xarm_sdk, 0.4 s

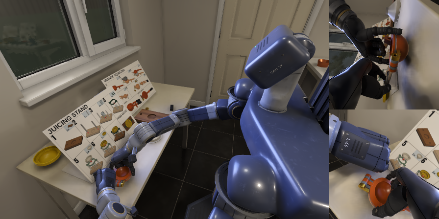R 514 119 36, -4 12 -99, 95 30 0, 53, tips 15 0 125, 15 91 126, 6 45 63, -10 42 56, -22 42 51. L 575 191 52, 80 -7 -60, -18 92 -34, 4, tips 17 -34 125, 16 -60 125, 7 -46 63, -10 -43 55, -22 -42 51. Base. Camera 165 449 671, 31 -76 -57, -93 -36 -3
right.set_servo_cartesian([513.5, 119.1, 36.4, -179.7, -7.4, 107.3])
right.set_gripper_position(469)
right.move_thumb(15.0, 0.2, 124.8)
right.move_index(15.4, 91.3, 126.0)
right.move_middle(6.0, 44.9, 62.9)
right.move_ring(-10.4, 42.0, 56.2)
right.move_little(-21.8, 41.6, 50.8)
left.set_servo_cartesian([575.0, 191.2, 51.9, -150.3, 46.5, -146.6])
left.set_gripper_position(36)
left.move_thumb(17.0, -33.9, 124.7)
left.move_index(15.5, -60.4, 124.9)
left.move_middle(7.0, -45.5, 62.7)
left.move_ring(-10.0, -43.2, 55.3)
left.move_little(-22.2, -42.4, 50.7)
base.move(0.0, 0.0, 0.0)

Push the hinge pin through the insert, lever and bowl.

right.set_servo_cartesian([513.6, 119.0, 36.8, -179.7, -7.4, 107.3])
right.set_gripper_position(332)
right.move_thumb(15.4, 20.6, 125.1)
right.move_index(16.3, 71.8, 126.6)
right.move_middle(6.0, 45.0, 62.9)
right.move_ring(-10.5, 41.8, 56.7)
right.move_little(-21.4, 41.6, 50.6)
left.set_servo_cartesian([566.3, 198.1, 44.2, -150.6, 46.7, -143.4])
left.set_gripper_position(0)
left.move_thumb(19.0, -64.5, 111.4)
left.move_index(21.2, -30.6, 111.1)
left.move_middle(6.9, -45.3, 62.1)
left.move_ring(-10.4, -42.7, 55.4)
left.move_little(-21.8, -42.5, 50.4)
base.move(0.0, -0.1, 0.0)
